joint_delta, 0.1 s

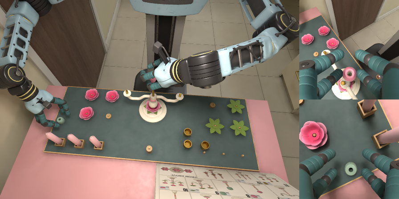R joints 65 64 -73 74 -80 70 -151, 544 -378 66, 16 34 -93, 91 -42 0, 40, tips 19 -28 131, 19 28 131, -19 28 132, -19 -28 132. L joints 78 24 -72 82 120 -84 23, 433 -39 229, -41 -59 -70, -82 57 0, 16, tips 19 16 130, 19 -15 130, -19 -18 131, -19 20 131. Torso joints 686. Base. Camera 783 -6 696, -48 -5 -87, -9 100 -1

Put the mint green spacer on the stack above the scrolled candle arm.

R486485497475500486484499i500500500m500500500r500500500 L503487502458500483476496t500498500i500503500m500505499r500495499 B500500500
